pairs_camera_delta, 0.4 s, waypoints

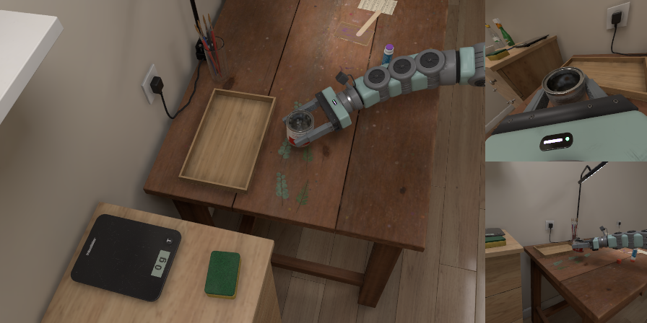R 136 -83 1265, -87 47 14, -33 -76 56, 70. Camera 1898, -11 -53 -84

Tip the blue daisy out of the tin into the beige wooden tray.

position x=-74 y=-16 z=+22 rotation rx=-10.1 ry=+8.8 rz=+9.4 grip=-12
